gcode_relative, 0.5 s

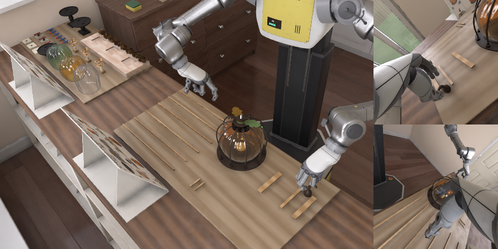R 523 -141 977, -3 -1 -100, -21 98 0, 104, tips 9 -10 133, 25 112 135, 6 113 135, -11 44 71. L 594 374 869, 0 0 -100, -94 34 0, 44, tips 14 -21 134, 25 -81 135, 7 -81 136, -11 -43 71. Base. Camera 1386 620 1903, -51 -51 -69, -63 77 -10

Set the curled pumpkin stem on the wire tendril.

T2 G91 G1 X-0.2 Y0.0 Z-23.1 A0.0 B0.0 C0.0 S43.3
